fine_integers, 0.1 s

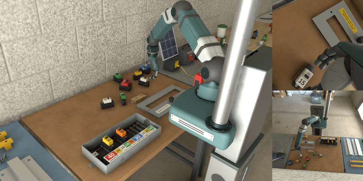R 620 -244 907, 59 13 -80, -78 -17 -60, 56, tips 15 11 124, 21 82 125, 4 82 125. Base. Camera -295 839 1588, 59 -63 -50, -72 -69 2
61967,-24417,90674,-20125,16216,-5468,5594,1519,1119,12433,2122,8206,12526,394,8220,12494,0,0,0

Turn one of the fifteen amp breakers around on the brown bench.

61996,-24370,89861,-20107,16204,-5456,5592,1518,1129,12434,2088,8286,12523,395,8303,12494,-1,0,4
